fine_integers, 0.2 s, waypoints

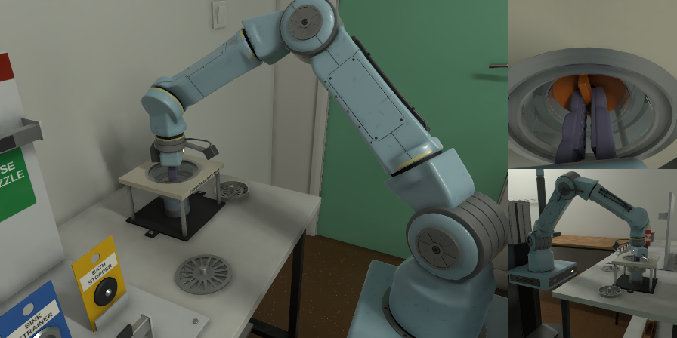R 631 -42 85, 0 1 -100, -49 87 1, 6. Camera 133 566 508, 39 -80 -45, -90 -44 0
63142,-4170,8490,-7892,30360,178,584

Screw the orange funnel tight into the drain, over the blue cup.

63332,-4078,8390,-590,31500,97,0
